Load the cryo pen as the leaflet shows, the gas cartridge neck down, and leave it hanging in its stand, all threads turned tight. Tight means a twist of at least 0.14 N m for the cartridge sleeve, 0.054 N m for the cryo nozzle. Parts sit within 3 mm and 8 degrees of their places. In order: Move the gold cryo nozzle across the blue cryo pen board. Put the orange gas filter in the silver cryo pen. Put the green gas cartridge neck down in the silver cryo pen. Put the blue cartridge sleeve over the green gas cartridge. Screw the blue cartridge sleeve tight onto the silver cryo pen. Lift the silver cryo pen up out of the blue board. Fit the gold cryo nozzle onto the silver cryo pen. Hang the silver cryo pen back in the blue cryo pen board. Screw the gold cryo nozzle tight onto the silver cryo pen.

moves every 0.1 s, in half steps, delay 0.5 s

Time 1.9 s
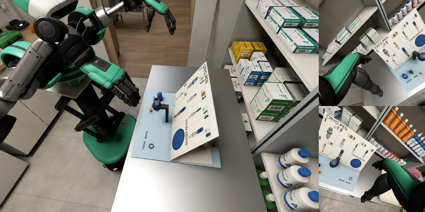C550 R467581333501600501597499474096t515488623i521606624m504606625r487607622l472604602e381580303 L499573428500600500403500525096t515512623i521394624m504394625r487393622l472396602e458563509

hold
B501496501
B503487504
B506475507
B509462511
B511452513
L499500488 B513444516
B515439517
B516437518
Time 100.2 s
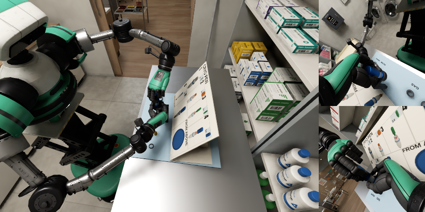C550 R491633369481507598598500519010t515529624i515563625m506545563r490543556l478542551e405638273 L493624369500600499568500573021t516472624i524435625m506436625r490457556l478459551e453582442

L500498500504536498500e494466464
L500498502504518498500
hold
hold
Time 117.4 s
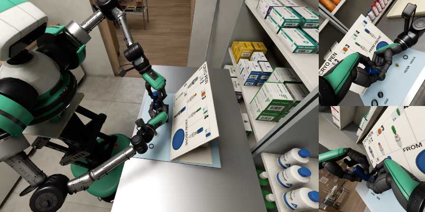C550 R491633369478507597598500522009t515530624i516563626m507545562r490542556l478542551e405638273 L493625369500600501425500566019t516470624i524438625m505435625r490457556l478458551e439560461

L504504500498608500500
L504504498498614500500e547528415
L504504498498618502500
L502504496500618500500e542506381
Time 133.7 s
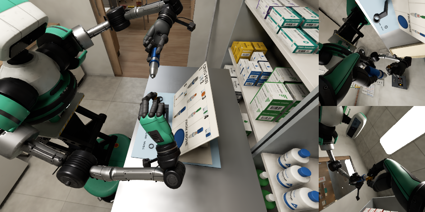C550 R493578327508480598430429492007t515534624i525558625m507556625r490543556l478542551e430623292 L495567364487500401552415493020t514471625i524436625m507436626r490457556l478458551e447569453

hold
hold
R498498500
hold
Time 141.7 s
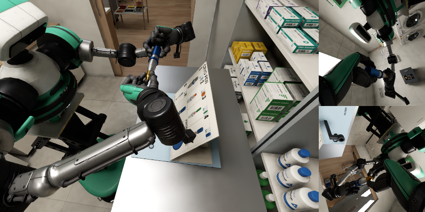C550 R489567334513501599421560510010t515532624i524559626m506556625r490543556l478542551e425571264 L496567365487499401597521487020t514471625i524437625m507436626r490457556l478458551e455603425

R527500471485502411500r500497505l501499505 L532498497513500589500
R530500479485502411500i500499500m500502500r500497504 L534500496513500589500e476554501
R531498489485502411500r500499504l500500503 L536500496514500591500e474554503
R534498494485500411500r500501503 L536498496514500591500t506469488e472552505
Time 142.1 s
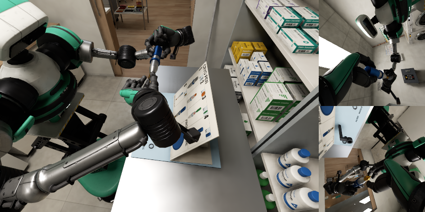C550 R490567330513500599443582507021t515528624i524565625m506563625r490542557l478541552e421571260 L498567365487501401585552489020t514471625i524436625m507436626r490457556l478458551e453609425

R534498494485500411500r500500502l500500502 L534498496515498589500e472546517
R530500495487502411500r500500502 L530498497515498589500e472536535
R526500495487502411500 L526500497514500591500e476522557
R522500496487502413500l501500500 L522500496514500591500e480504575
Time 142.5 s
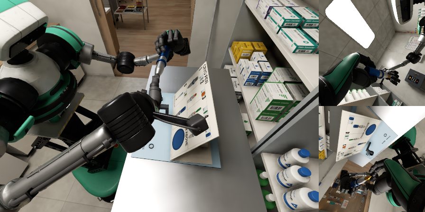C550 R497567325513502599504600497032t515524624i524572625m506569625r490540563l478539557e413573253 L505567363485503401535594498020t514471625i524436625m507436626r490457556l478458551e449619426

R520500496487502413500 L518502496515500589500e485480590
R514500497487502413500 L512500497517500589500
R508502497487502413500 L506500497517500589500
R502504498489500415500 L498500498515500587500t507468487
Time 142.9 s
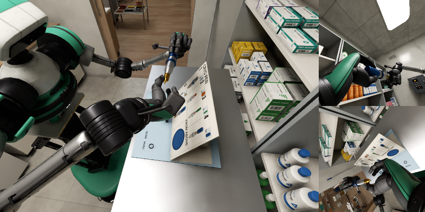C550 R504567325514503599564576488031t515524624i524570625m506570625r490540566l478539559e407579247 L512567363483504402470595509020t514471625i524436625m507436626r490457556l478458551e443626433

R500506498489500419500 L494502501515498585500
R496506498488502421500 L492502503517498585500
R492506497490502421500e521644568 L489502507517500585500e491388545
R487506495489502417500e526644594 L483500508515500587500
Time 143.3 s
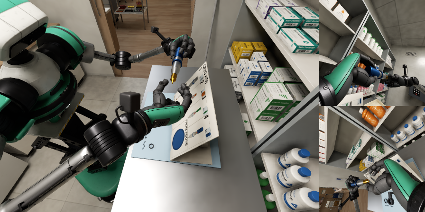C550 R507567324516504599596522484031t515524624i524570625m506570625r490540566l479539559e403588245 L515567362480502402419556518020t514471625i524436625m507436626r490457556l478458551e441617453

R481506496489502415500e530626611 L477498506516500591500
R476506501489500415500e534594615 L472500505518500591500
R470504503487498413500e537558605 L468498505518500591500
R466502506487498413500e541528586 L464498504516500591500
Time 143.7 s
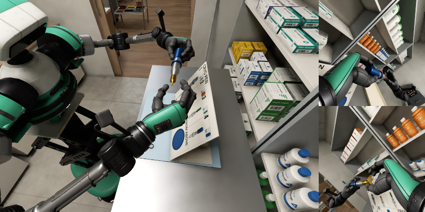C550 R507567325517504599591461486031t515524624i524570625m506570625r490540566l479539559e406613253 L514567362480500402402497520020t516471625i524436625m507436626r490457556l478458551e440595467

R465500508487496413500e543504568 L462498504516500591500t504469487
R463500510487496411500e546486551 L462498504516500591500
R463498510485496411500e546470537 L464496504515502589500
R465496510485496411500e547460525 L466498502513502589500
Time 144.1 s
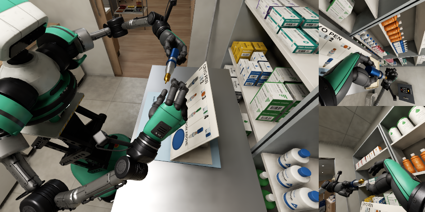C550 R502567325518502598550414492031t515524624i524570625m506570625r490540566l479539559e413633274 L509567363480498402425436516020t516471625i524436625m507436626r490457556l478458551e439581467

R467496508485496411500e546452517 L470496501514502591500
R473498507488496423500e537452510 L476498501512502579500
R482496504490498439500 L484496500508502561500
R488496503492498461500 L490498499506500542500
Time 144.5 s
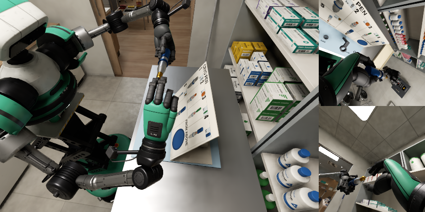C550 R495567326518499598488401501031t515524624i524570625m506570625r490540566l479539559e421631285 L502567364483497401480402506020t516471625i524436625m507436626r490457556l478458551e443575462

R494498503496498478500 L496500498503500524500
R496498502497498490500 L498498498499500510500
R498500500
hold
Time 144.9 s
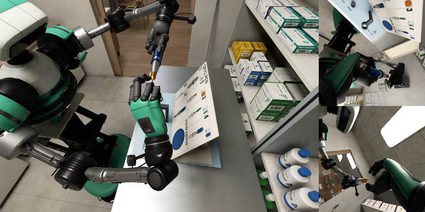C550 R489567326516498599435425509031t515524624i524570625m506570625r490540566l479539559e429622288 L496567365484497401539408497020t516471625i524436625m507436626r490457556l478458551e447572455

hold
hold
hold
R502500502500498500500 Lt503469488
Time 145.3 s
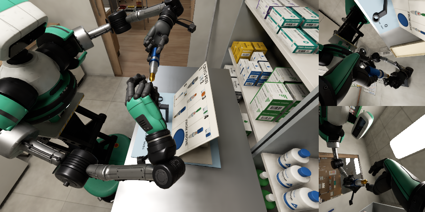C550 R488567327515498599424436510031t515524624i524570625m506570625r490540566l479539559e431620288 L495567365485497401553415495020t516471625i524436625m507436626r490457556l478458551e448573453

R504500504500496500500
R507500507500492500500
R509502509498490500500
R510502515498490500500
R508502517498492500500
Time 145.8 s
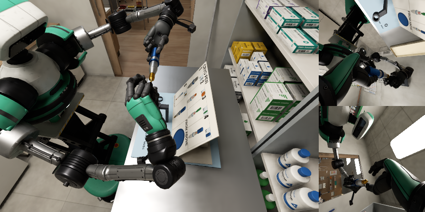C550 R489567326515499599424435510031t515524624i524570625m506570625r490540566l479539559e431619288 L495567365485496401553415495020t516471625i524436625m507436626r490457556l478458551e448573453

R506500519498494498500
R504500522
R500500522
R500500518
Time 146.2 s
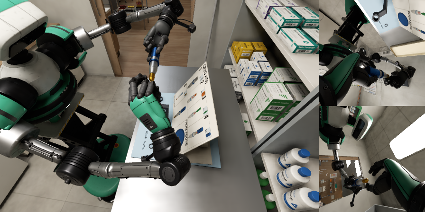C550 R490567328509499600424435507031t515524624i524570625m506570625r490540566l479539559e434615290 L495567365485496401553415495020t515471625i524436625m507436626r490457556l478458551e448573453

R499498512
R499498508
hold
hold
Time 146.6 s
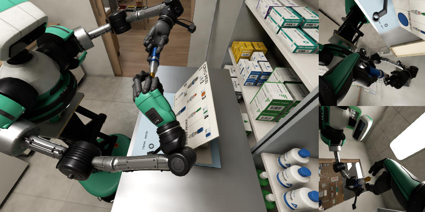C550 R491568332505500600423436504031t515524624i524570625m506570625r490540566l479539559e435613292 L495567365485496401553415495020t515471625i524436625m507436626r490457556l478458551e448573453

hold
hold
hold
hold
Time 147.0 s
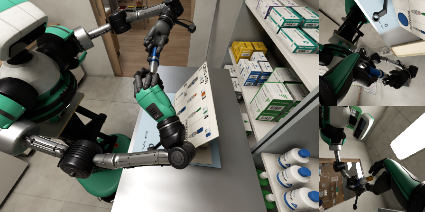C550 R491568335506500600423436505031t515524624i524570625m506570625r490540566l479539559e435614293 L495567365485496401553415495020t515471625i524436625m507436626r490457556l478458551e448573453

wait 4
R498498500
hold
hold
hold
R500498498t500505500i500497500m501496500
hold
R500498498i500496500m500496500
Rt500504500i500497500m500496500
Rt500504500i500497500m500496500
Ri500497500m500496500
Rt500504500i500496500m500496500
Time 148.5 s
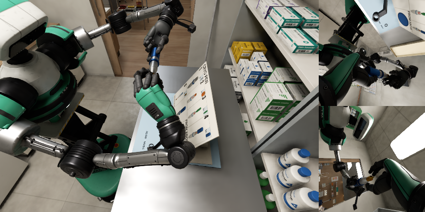C550 R491567334506500600423436505026t515527624i524568625m507567625r490540566l479539559e435614293 L495567365485496401553415495020t515471625i524436625m507436626r490457556l478458551e448573453

Rt500504500m500496500
Rt500504500i500496500m500496500
Rt500504500i500496500m500495500
Rt500499500m499500500
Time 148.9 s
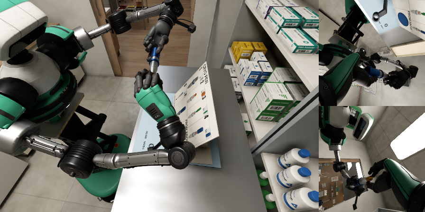C550 R491567334506500600423436505017t515531624i524564625m506563625r490540566l479539559e435614293 L495567365485496401553415495020t515471625i524436625m507436626r490457556l478458551e448573453

Rt500504499i499499500m500499500
Rt501512496i499497499m500496498r500500498l500500498
Rt502519493i498494497m500492496r500500497
Rt501514495i499494498m500494497l501500497
Ri499493498m499493497r500500497 Lt502469488m500513494
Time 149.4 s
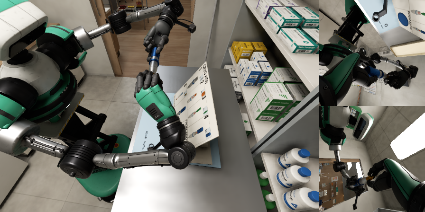C550 R491567334506500600423436505010t515534625i524560625m506558626r490540566l479539559e435614293 L495567365485496401553415495020t515471625i524436625m507436626r490457556l478458551e448573453

R500498500500500504500r500500497l501501498 L500498500500500498500
R502500500502500520500t501513496l500500498 L502498500498500482500
R506500497504500538500r500500497l500500498 L506498499498500460500
R514502497504502560500i498492497l500500498 L514498499495500436500
